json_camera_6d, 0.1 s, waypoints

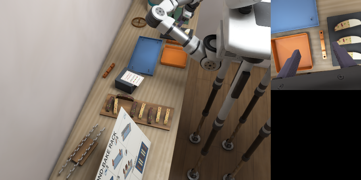R 276 -426 1728, -39 53 75, 19 -75 63, 70. Base. Camera 2107, 2 -63 -77
{"arm": {"position": [0.276, -0.426, 1.728], "rotation": [-0.904, -0.384, -0.190, 0.187, -0.753, 0.631], "gripper": 0.070}, "base": [0.000, 0.000, 0.000]}

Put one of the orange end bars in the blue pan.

{"arm": {"position": [0.275, -0.425, 1.726], "rotation": [-0.905, -0.383, -0.188, 0.189, -0.756, 0.627], "gripper": 0.070}, "base": [0.000, 0.000, 0.000]}
